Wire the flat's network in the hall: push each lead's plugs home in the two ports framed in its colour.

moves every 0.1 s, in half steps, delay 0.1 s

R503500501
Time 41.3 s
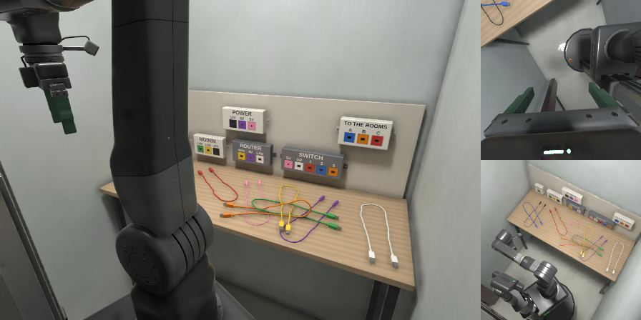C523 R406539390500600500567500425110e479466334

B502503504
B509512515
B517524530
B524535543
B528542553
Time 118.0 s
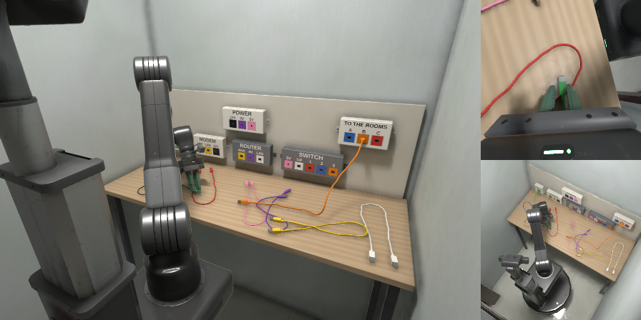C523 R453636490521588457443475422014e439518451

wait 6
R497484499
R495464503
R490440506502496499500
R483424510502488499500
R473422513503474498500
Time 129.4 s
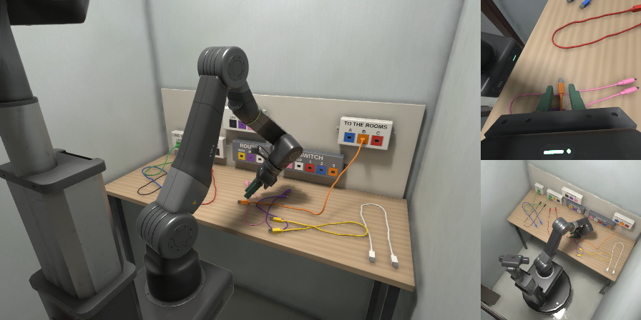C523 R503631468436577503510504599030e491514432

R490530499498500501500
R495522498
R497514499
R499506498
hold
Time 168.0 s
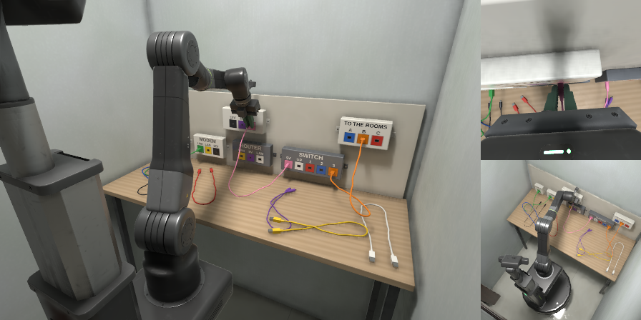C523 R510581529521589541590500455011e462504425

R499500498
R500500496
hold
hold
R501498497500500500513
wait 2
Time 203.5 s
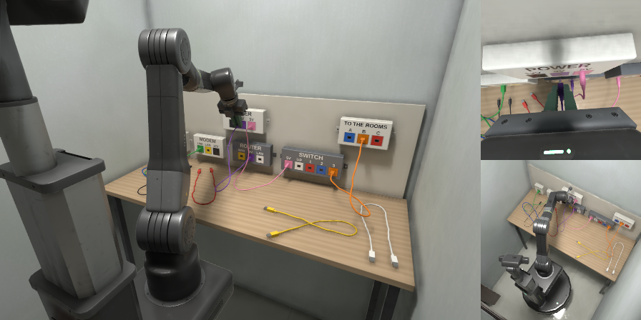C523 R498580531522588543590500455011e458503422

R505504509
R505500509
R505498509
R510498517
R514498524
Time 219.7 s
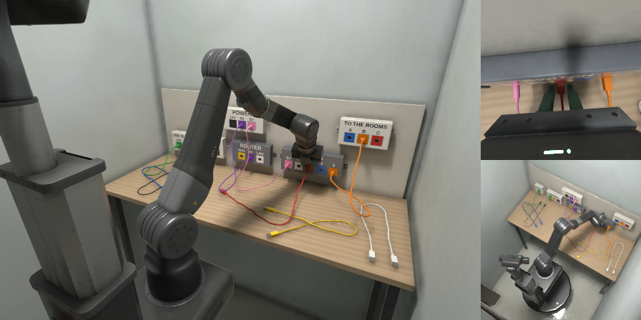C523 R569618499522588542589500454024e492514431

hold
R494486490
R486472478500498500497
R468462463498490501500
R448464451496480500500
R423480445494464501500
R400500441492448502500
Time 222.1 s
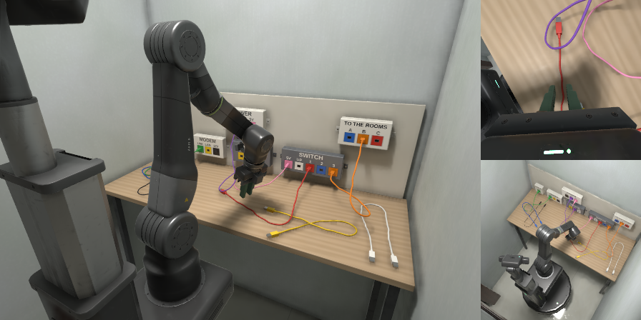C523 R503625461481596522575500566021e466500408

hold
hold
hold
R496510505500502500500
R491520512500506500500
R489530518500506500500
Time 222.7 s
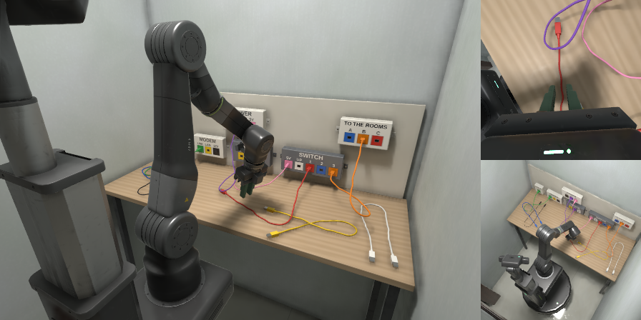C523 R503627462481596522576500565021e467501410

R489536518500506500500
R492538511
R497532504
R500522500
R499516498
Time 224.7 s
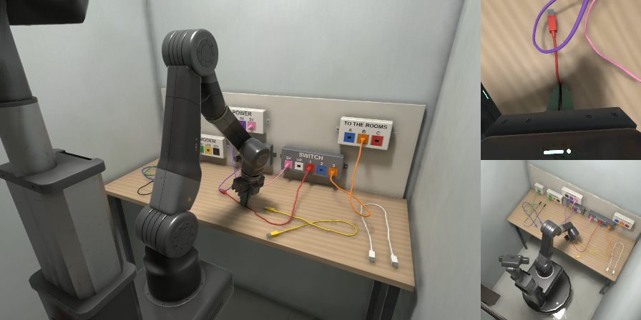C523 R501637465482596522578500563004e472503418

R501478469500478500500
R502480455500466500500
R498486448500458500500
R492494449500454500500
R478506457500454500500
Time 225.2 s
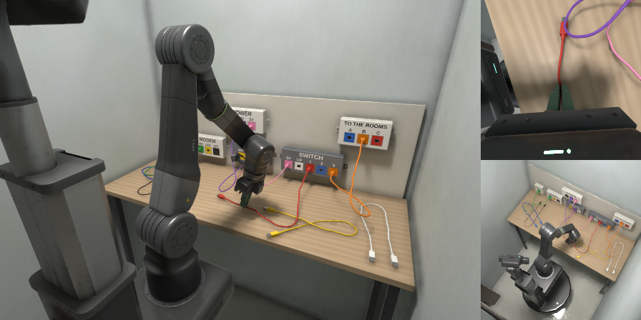C523 R501633454476596515553500585004e470501412

R467514466500456500500
R467514475499466498500
R475512484500478500500
R487506493500488500500
hold
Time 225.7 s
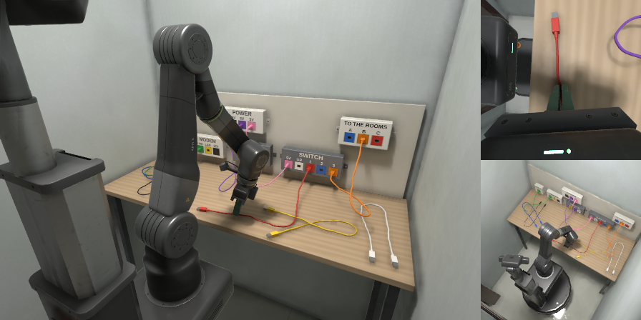C523 R494636448473596508528500596004e470501413

hold
hold
R499500498500500500520
hold
hold
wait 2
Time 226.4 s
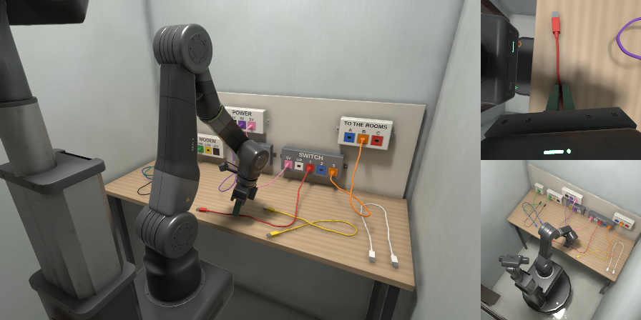C523 R494636448473596508527500596024e470501413

hold
R500496500
R502484499
R506468499500500500512
R508440498
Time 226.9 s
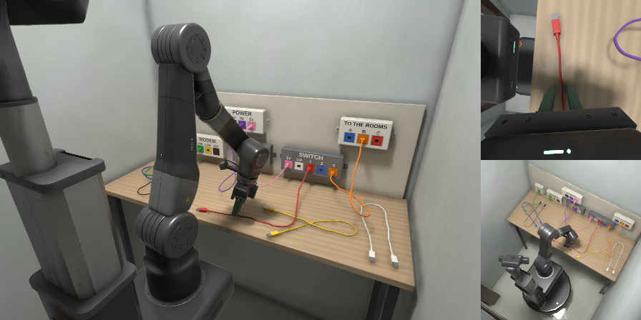C523 R495632448473596508527500596024e468501410

R507418496
R504426495
R502448499
R500474500
R500492500
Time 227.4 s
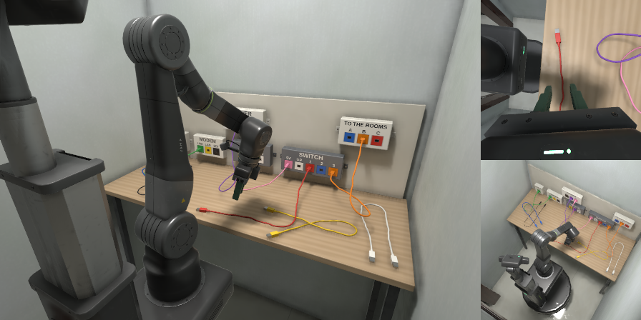C523 R496616447473596508527500596036e459498397

hold
hold
R478502506501500506494
R453502515503498510500
R424502524504496516500
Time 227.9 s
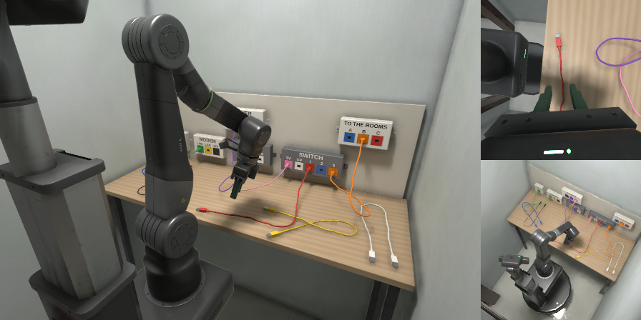C523 R491616449469595509527500596030e459498397

R404506529506494522500
R407520527506496522500
R425530522503496517500
R453534515501498511500
R478530506
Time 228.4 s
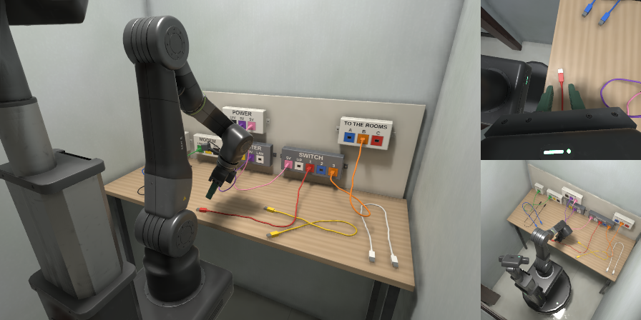C523 R470622455454588510523501597030e459499403

R494516501
hold
R500500500
hold
R499502498
R495510498
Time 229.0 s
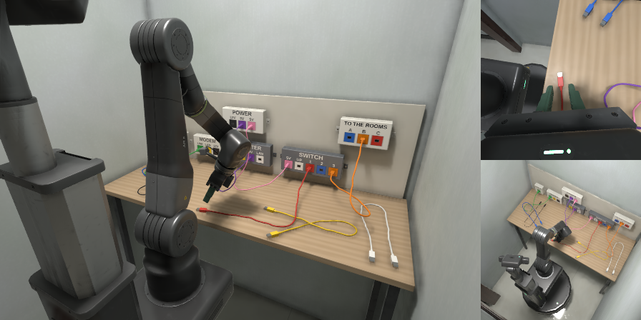C523 R469625456454588510523501597030e460499405

R489520501502500499500
R482532505
R481538506
R486536503
R494532501
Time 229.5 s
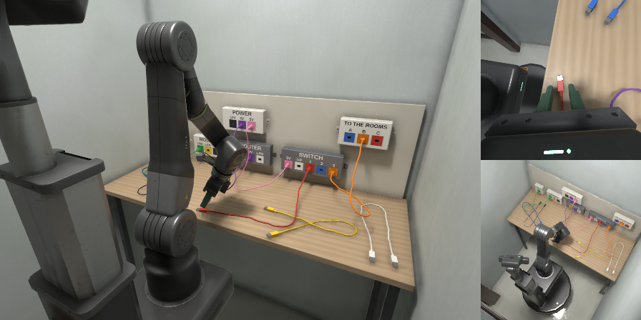C523 R466632457454588511523500597030e463501413

R499524498
R500514500
R499506498
hold
hold
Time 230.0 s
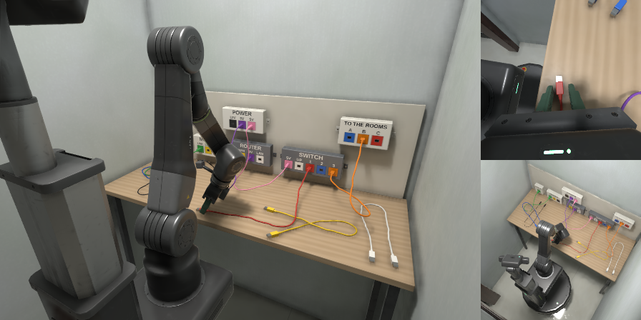C523 R465637457454588511523500597030e465502418

R500500500499500498470
hold
hold
hold
hold
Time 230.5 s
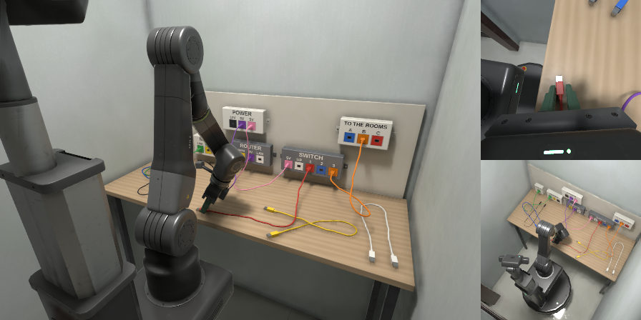C523 R465637457455589511523500597013e464502418

hold
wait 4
R503482498
R508462498
R512436498503502501500
R519414501501506502500
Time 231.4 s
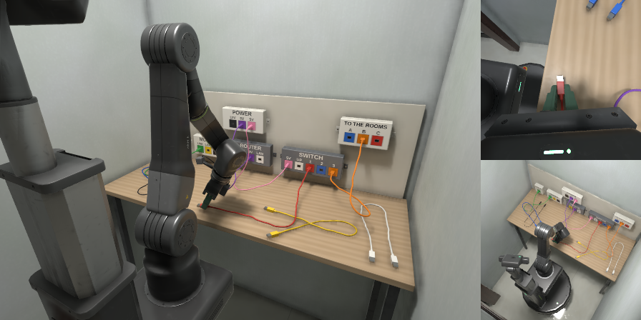C523 R467629457455588512524499597013e461500408

R525398504500516500500
R531392510500524500500
R539390512500530500500
R546390513498532501500
R559398506498532501500
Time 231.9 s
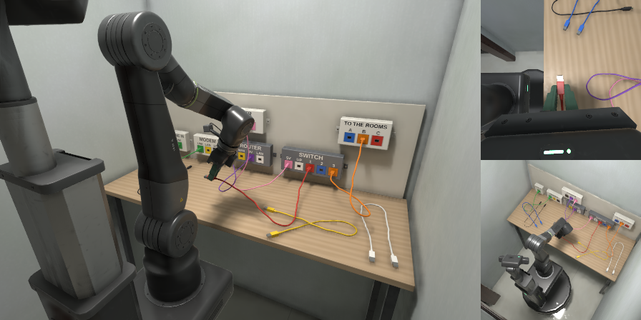C523 R477599459459588522546500589013e451498385

R572408498501534502500
R585414491501534502500
R589418487500532500500
R590420488500532500500
R590420488500534500500
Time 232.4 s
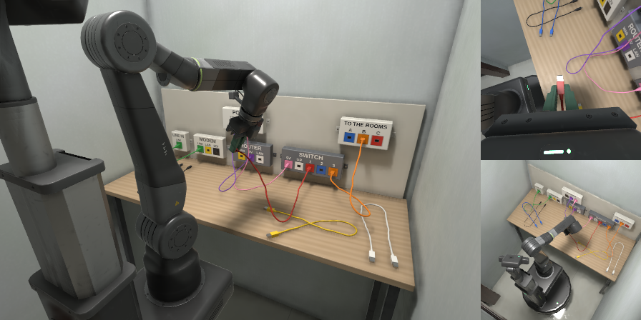C523 R500575456467588534571500570013e447498383

R592422488500534500500
R593428487500534500500
R601446480500534500500
R607466474500534500500
R614480470500534500500
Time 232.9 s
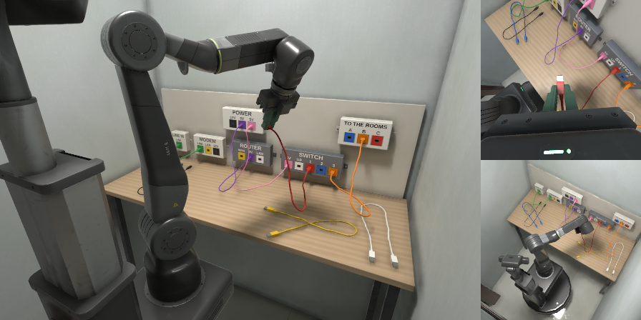C523 R527558451479588543590500543013e454498390

R618488468499534498500
R618490466499534498500
R617490467501534497500
R618492468502534499500
R617494471500534500500
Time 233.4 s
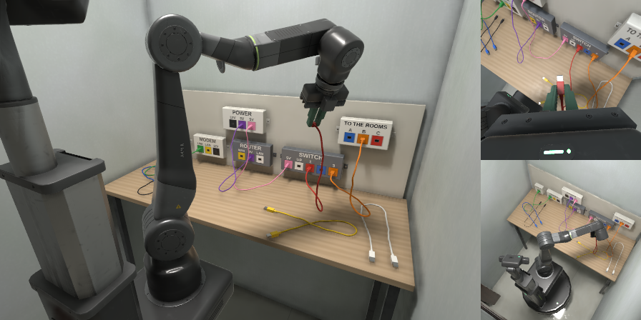C523 R560555441494587548599500512013e472500396

R612508487499534498500
R606522509499536498500
R601538533502536499500
R595552547501534497500
R590558555499534498500
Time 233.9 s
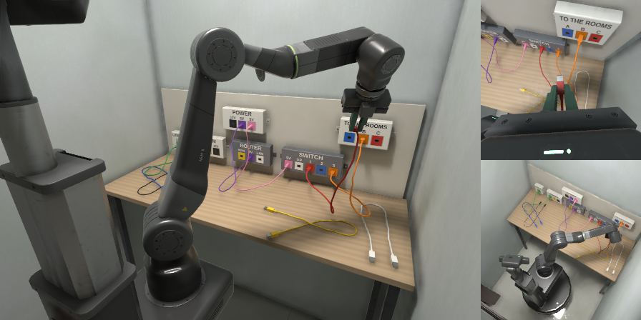C523 R591563445510588547598500479013e492506402

R590558557501532497500
R583558559501528497500
R574554557502524499500
R553544557502516499500
R532534553
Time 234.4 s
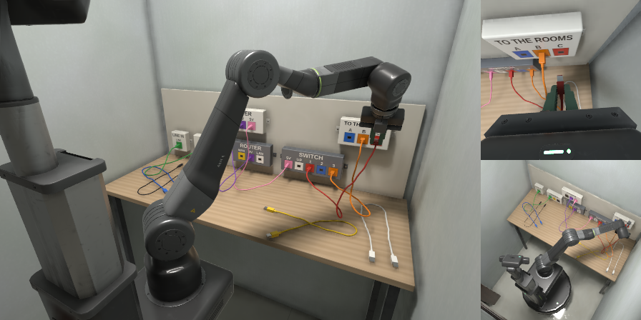C523 R613578460521587544589501455013e510517413

R515518540499502498500
R507506521
R500498509
R497498504
hold
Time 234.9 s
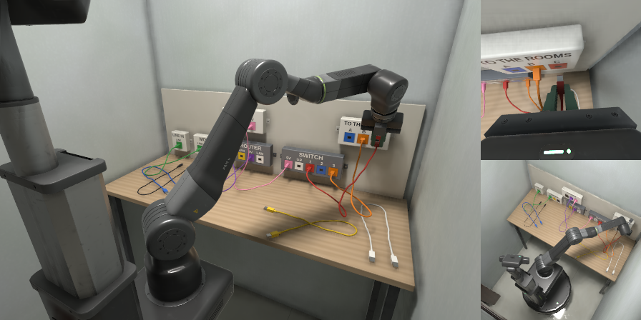C523 R616580466522588543589500454013e513520417

hold
hold
hold
hold
R495496498
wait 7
R503498510
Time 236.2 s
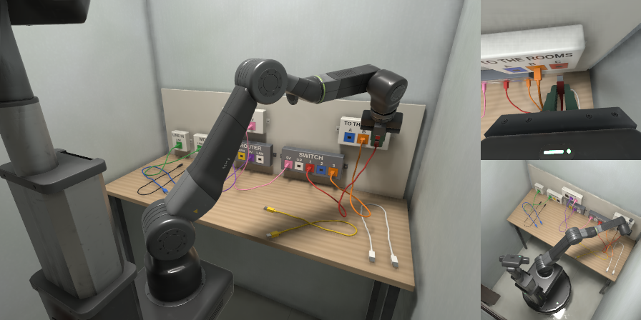C523 R615580466522588543589500455013e513520417

R506498519
R505500518
R504498511
R503500510
R503502510
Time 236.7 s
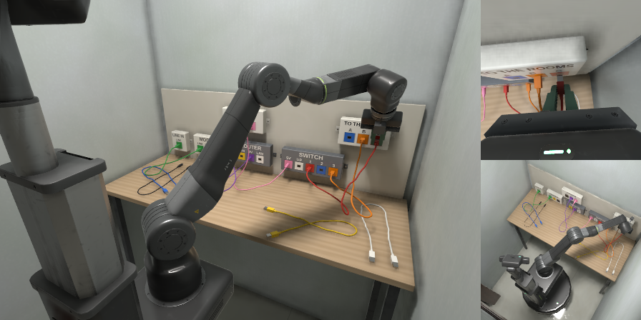C523 R618581470522588543589500455013e515522419

R504500511
R505500513
R508500523
R512500530
R509500525
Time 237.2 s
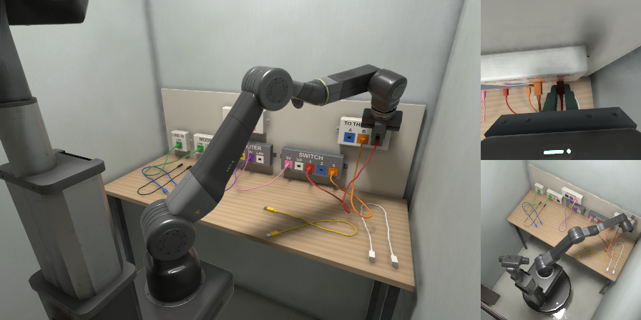C523 R619581473521588542589501455013e518526422

R508500518
R503500510
R497500499
R497500499
hold
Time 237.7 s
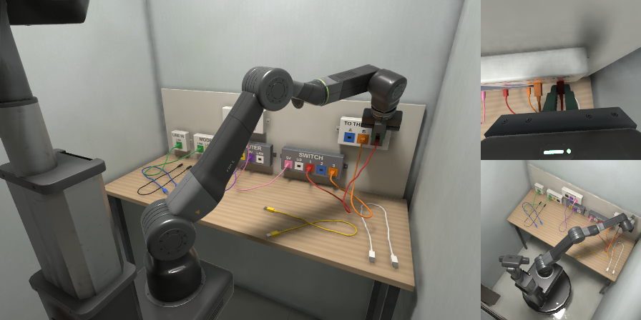C523 R619581473522588543589500455013e517525421

hold
R497498499
hold
hold
hold
R497498499500500500511
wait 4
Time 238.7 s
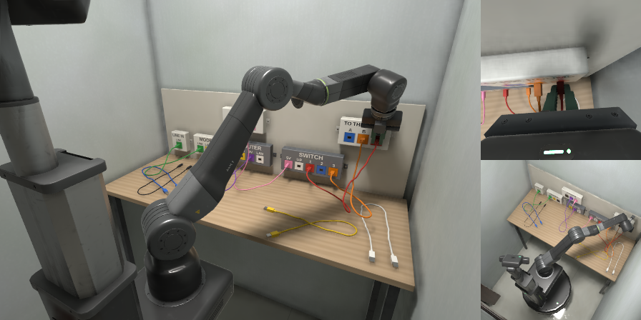C523 R619581473522588543589500455024e517524421

hold
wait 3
R492486491
R486474480502498499506
R475464468502492499500
R463460459502484499500
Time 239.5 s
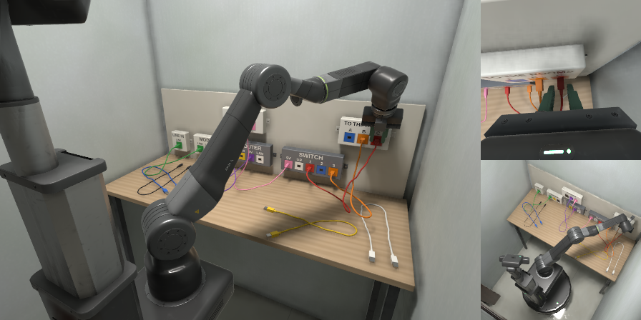C523 R617576469521587544590500457030e514521418

R447474454502470499500
R432496453502454499500
R427510452502444499500
R423516454504442500500
R423522456505442502500
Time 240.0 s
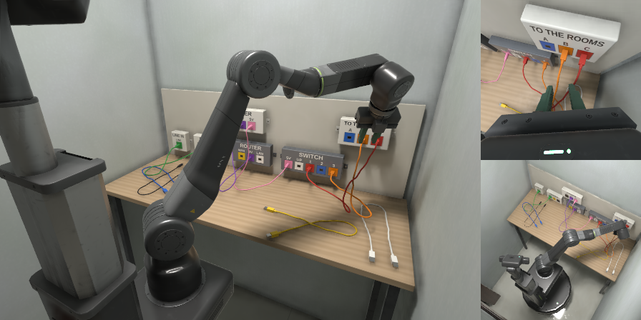C523 R599576456501586551600499499030e507514409

R423526456503440501500
R423528456503440501500
R423530456504442503500
R422536459502442503500
R422540459502440503500
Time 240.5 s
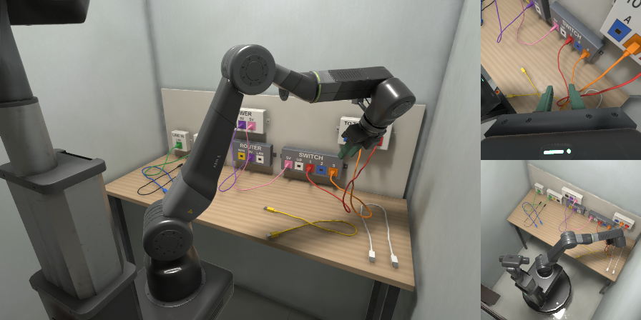C523 R578584444472584547585499552030e504512405

R422542459502440503500
R422544459501440502500
R420546460501440502500
R419548463502442503500
R419552463500442504500
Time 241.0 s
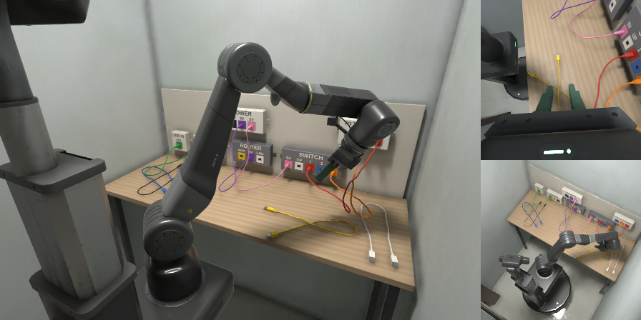C523 R556597434449582525543499590030e502511406

R420558460500440504500
R418562461499440503500
R420564464499444503500
R430566468499454503500
R442568475499466503500
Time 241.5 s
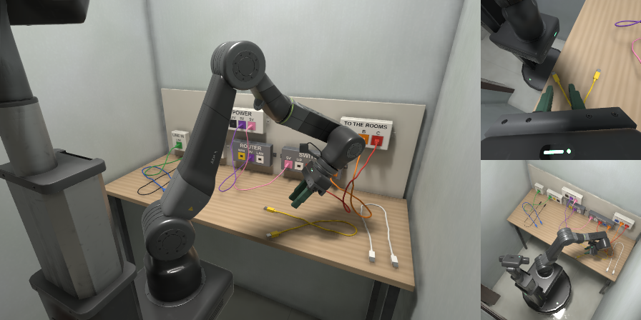C523 R535615424440580495492500600030e499510411

R463554487500482500500
R481536495500494500500
R492516498
R497504499
hold
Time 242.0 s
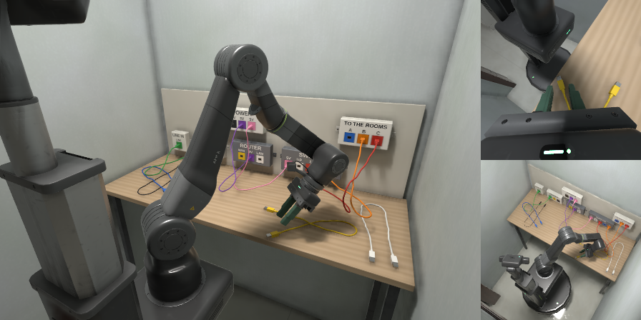C523 R530624422440579490483500599030e501512413

hold
R493508499500500500505
R486520499
R481532499499502503500
R480538497
R485536497
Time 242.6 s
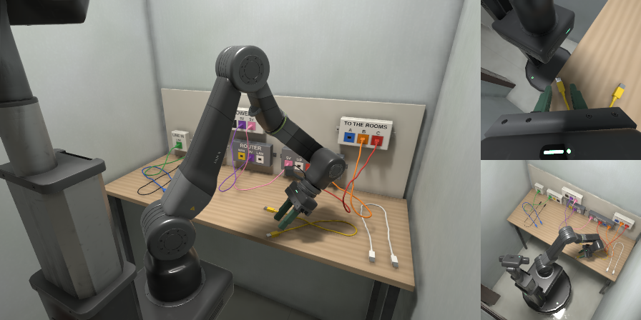C523 R527630421439579490484500599035e504514415

R493528499
R497522499500500500500
R497514499
R497506499
hold
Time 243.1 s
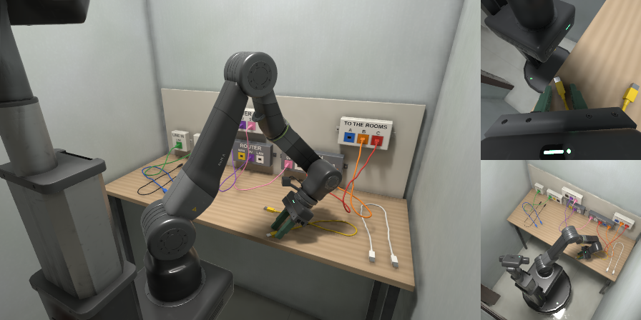C523 R526636421439578490484500599035e507516417

hold
R497500499500500500465
hold
hold
hold
hold
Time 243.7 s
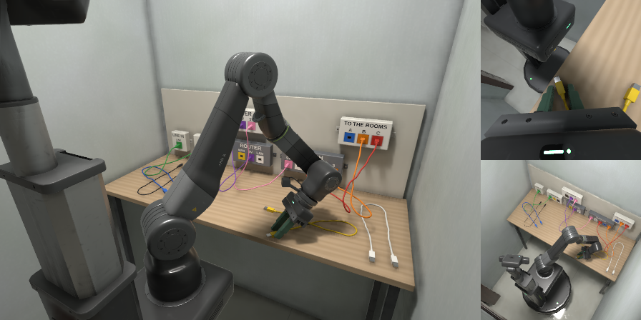C523 R526637421439578490484500599014e507516417

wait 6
R500498500
hold
R498500501
hold
hold
R502482499
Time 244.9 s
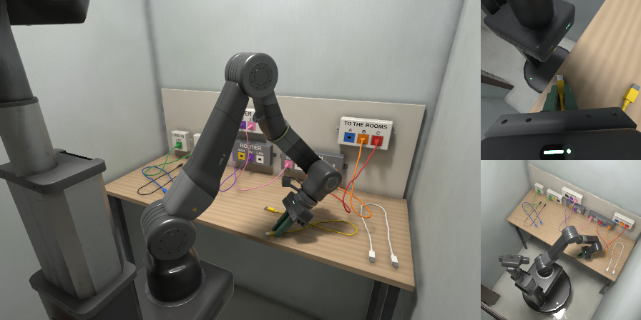C523 R526637421439578490484500599013e507516417

R505460502
R512434505500504500500
R517410509500510500500
R520394516500520500500
R523384524500530500500
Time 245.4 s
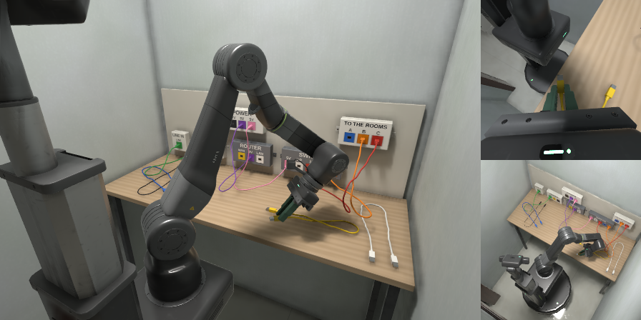C523 R530617424438579495492500600013e498510411

R519382530500536500500
R512384534501540502500
R488392544501540502500
R462404551500540500500
R439412559500540500500
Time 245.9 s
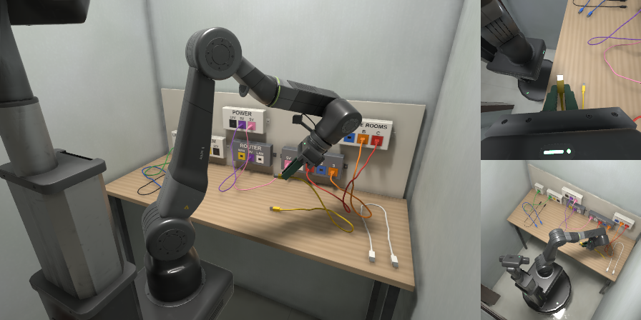C523 R530587434441579518529500596013e482502403

R428420563502540499500
R422428565502538499500
R420438566500538500500
R417466572501538502500
R412494577503538501500
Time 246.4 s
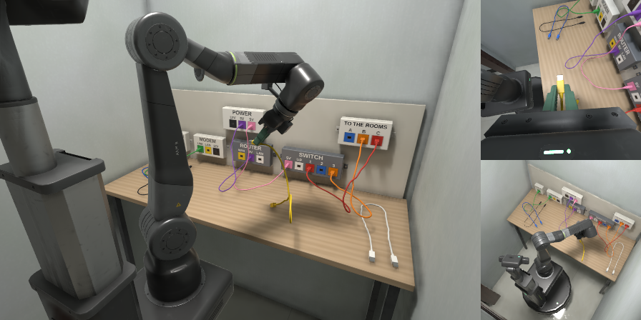C523 R508569453452579538561500579013e456498391

R412516579502538499500
R413528581500538500500
R413532581500538500500
R413532581500536500500
R413532581502536499500
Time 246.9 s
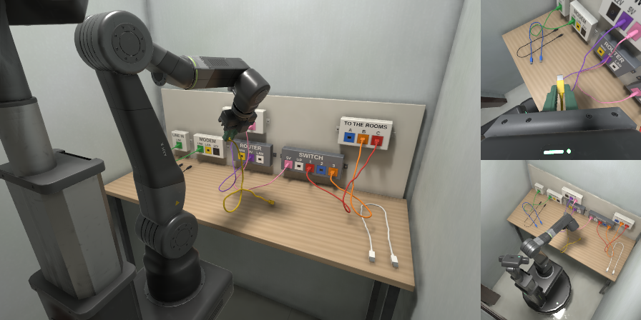C523 R484576475468579552585500553013e446499378

R416534579499538498500
R430540571495540496500
R445546565493544492500
R459554558494544494500
R469560554499542494500
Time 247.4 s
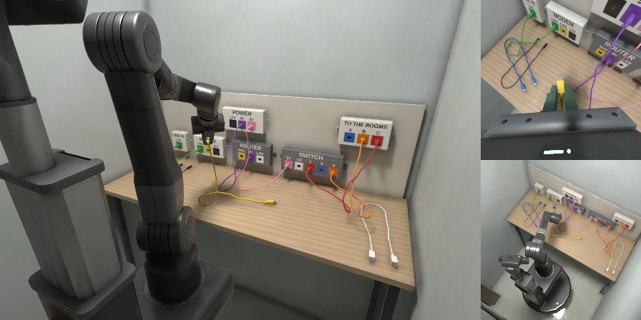C523 R466587494493583556599498515013e453498380

R478564551502540495500
R484562548507536501500
R504550536511534503500
R543526519508536502500
R577516519504538503500
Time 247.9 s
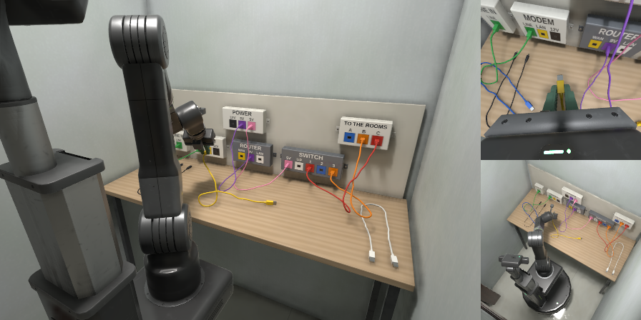C523 R467600505514580558598498479013e452498398

R594530537501534502500
R591550556500526500500
R581560567501520497500
R567556566501514497500
R548546560
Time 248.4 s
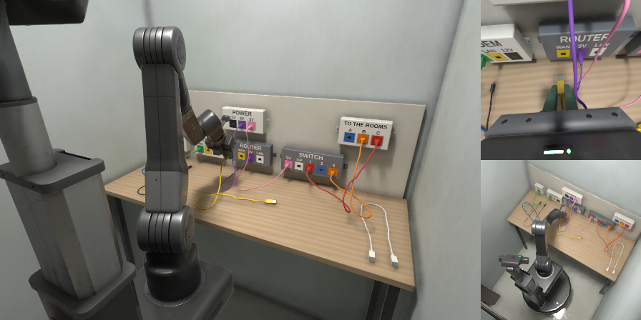C523 R490613520527580554590499456013e457504424

R531532547
R517516530500500500500
R509502516
R503498505
hold
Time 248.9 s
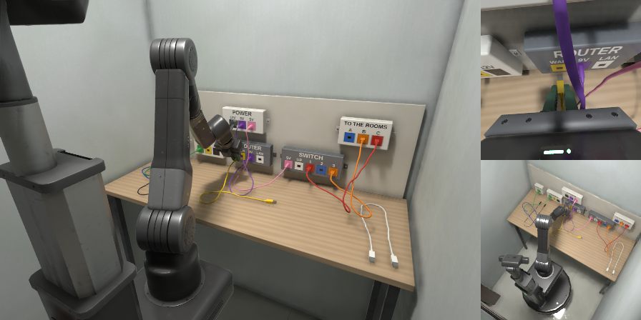C523 R495618528527580554590499456013e459507434

hold
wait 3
R500500496
hold
R501498497
hold
